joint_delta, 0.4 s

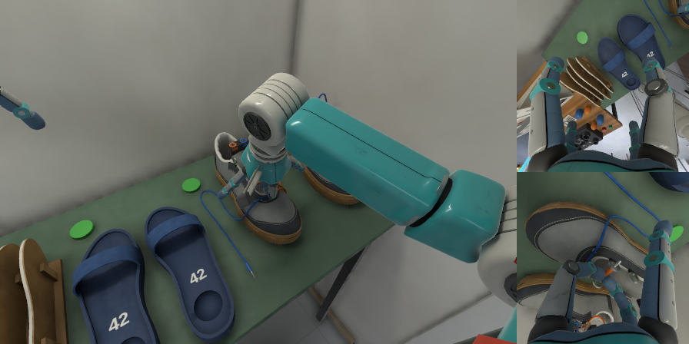R joints 5 6 -14 98 -5 -87 30, 413 -255 99, 28 -14 -95, 92 -22 31, 0, tips 0 -6 112, 86 0 117, 0 7 112, -86 0 116. L joints 74 30 -69 84 -101 89 -23, 479 88 312, 0 0 -100, 0 -100 0, 126, tips 0 73 123, 73 0 123, 0 -73 123, -73 0 123. Torso joints 665. Base. Head -36 44. Camera 142 -48 463, 58 -42 -70, -59 -81 0

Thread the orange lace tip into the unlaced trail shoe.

R511519480492530506442500t500504498i504500497m500495496r500500500
